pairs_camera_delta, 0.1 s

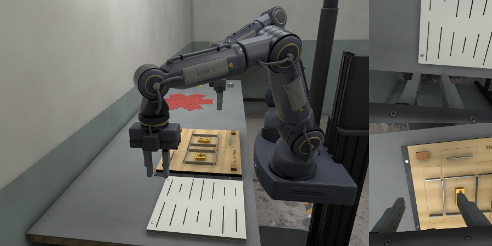R 151 -81 1189, 3 93 37, -16 37 -91, 80. L -64 118 680, 3 93 36, 99 3 -16, 30. Base. Camera 512, -3 -93 -37

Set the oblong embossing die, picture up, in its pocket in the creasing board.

done
